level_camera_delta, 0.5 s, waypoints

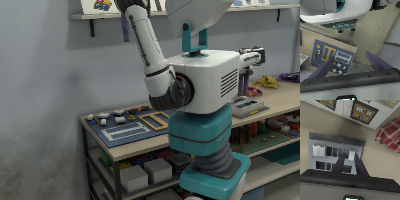R 573 553 1784, 0 100 0, 81 0 59, 37. L -54 117 1181, 0 100 0, -56 0 -83, 128. Base. Camera 634, -1 31 95, 100 4 0

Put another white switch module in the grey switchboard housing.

R313487443500490500500 L500500500 B500500500
